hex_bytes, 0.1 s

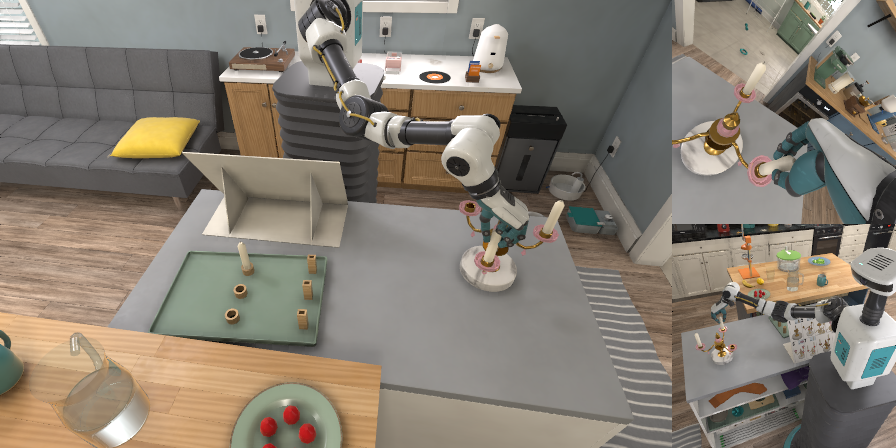R 326 584 580, -3 100 -3, 96 2 -28, 12, tips 15 30 125, 24 56 126, 6 58 125, -10 43 56, -22 42 51. Base. Camera 798, -2 68 74, 100 3 0

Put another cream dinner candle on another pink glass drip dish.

800800800800800800FF97EE7A281880C83981C80382380F800800800800800800800800800
